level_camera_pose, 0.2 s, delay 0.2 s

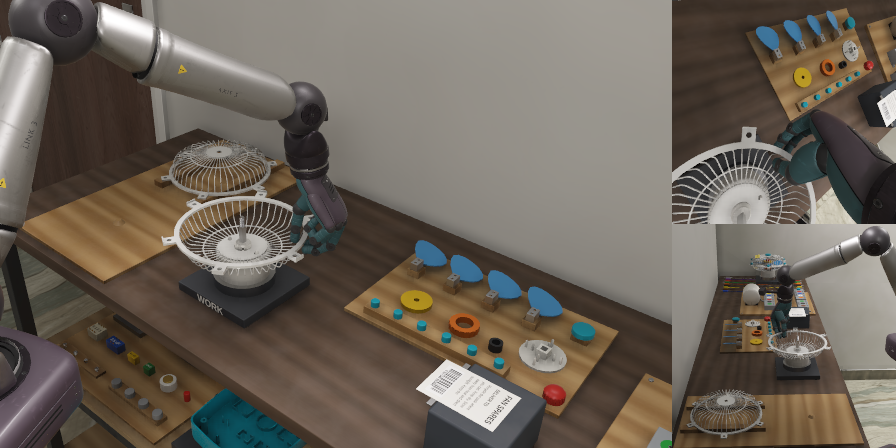R -35 638 998, -47 88 8, 86 47 -18, 9, tips 15 34 124, 24 58 126, 6 58 125, -10 43 57, -22 41 52. Base. Camera 751, 2 52 86, 100 -3 0
R491659499453588508586547482009t500500500i500500500m500500500r500500500l500500500 B500500500

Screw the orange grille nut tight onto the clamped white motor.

R492658499453588508586547482025t500493500i500509500m500508501r500498508l500499506
